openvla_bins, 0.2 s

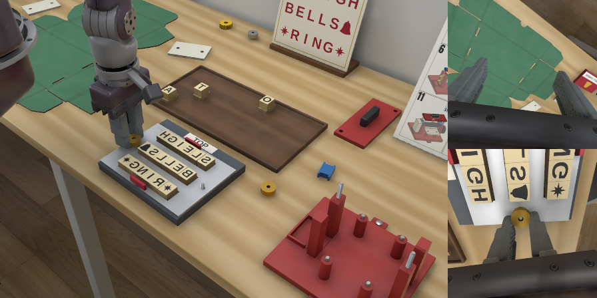R -168 -24 879, 1 75 66, -57 54 -62, 23. L -500 -354 930, 1 75 66, -95 -19 23, 94. Base. Camera 1396, -1 -75 -66

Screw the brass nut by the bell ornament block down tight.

130 127 129 129 190 184 47 128 128 128 128 128 128 255 128 128 128
